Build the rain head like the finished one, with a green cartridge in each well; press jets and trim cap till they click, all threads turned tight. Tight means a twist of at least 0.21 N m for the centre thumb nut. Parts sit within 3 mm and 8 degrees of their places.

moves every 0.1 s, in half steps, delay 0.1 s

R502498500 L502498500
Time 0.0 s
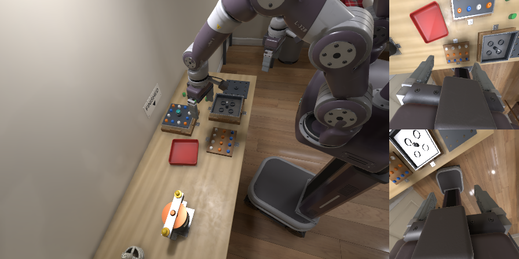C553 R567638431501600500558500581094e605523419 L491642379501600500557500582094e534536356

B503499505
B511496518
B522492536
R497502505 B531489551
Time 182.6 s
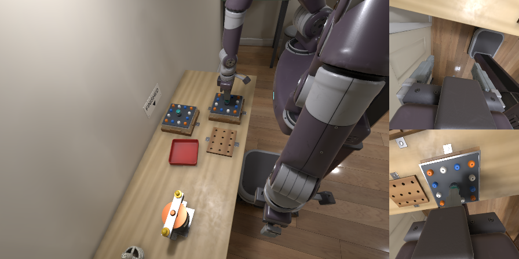C553 R520678423500600500531500595000e537552426 L532642281500600500527500596094e552527315

R500518502
R500518502
hold
hold
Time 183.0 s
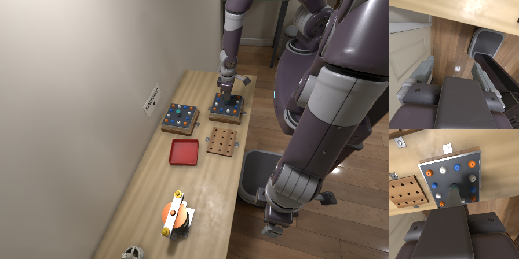C553 R520678423500600500531500595000e536553426 L533642281500600500527500596094e552527315

R500506502
R502494502
R509476507
R521456515498500500540
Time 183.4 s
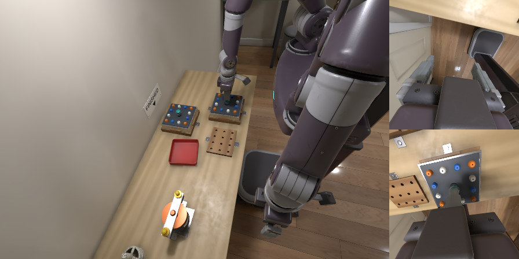C553 R520677423500600500531500595000e538551426 L532642281500600500527500596094e552527315

R539438526498500500540
R552428532500500500540
R552430532502500500540
R543440527502500500534
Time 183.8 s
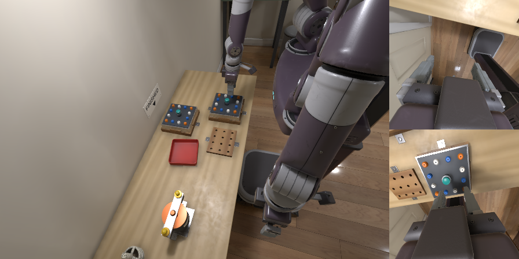C553 R529664428500600500531500595061e550537431 L532642281500600500527500596094e552527315

R530460519
R518476513
R510488508
R503496504
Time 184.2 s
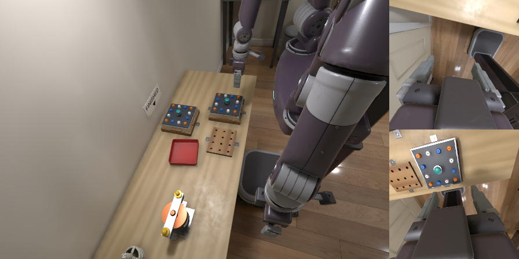C553 R535656432500600500531500595080e557532433 L532642281500600500527500596094e552527315

hold
hold
hold
hold
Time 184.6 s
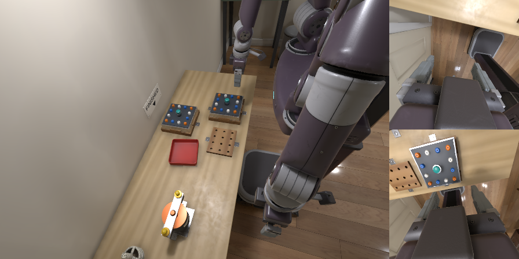C553 R535656432500600500531500595080e556532433 L532642281500600500527500596094e552527315

hold
R501500504
hold
hold
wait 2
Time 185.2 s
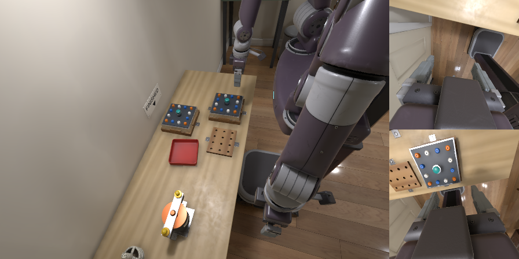C553 R534656432500600500531500595080e556532433 L532642281500600500527500596094e552527315

hold
hold
hold
hold
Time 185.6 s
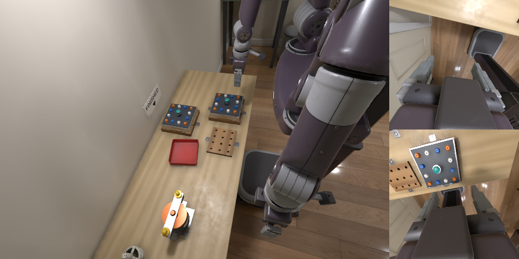C553 R534656432500600500531500595080e556532433 L532642281500600500527500596094e552527315

hold
hold
hold
hold
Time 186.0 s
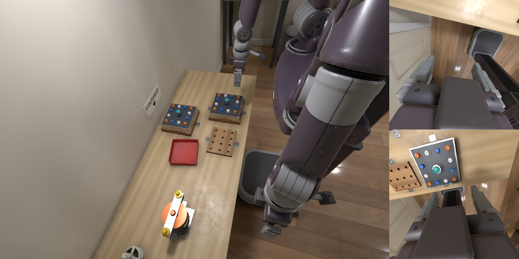C553 R534656432500600500531500595080e556532433 L532642281500600500527500596094e552527315

done
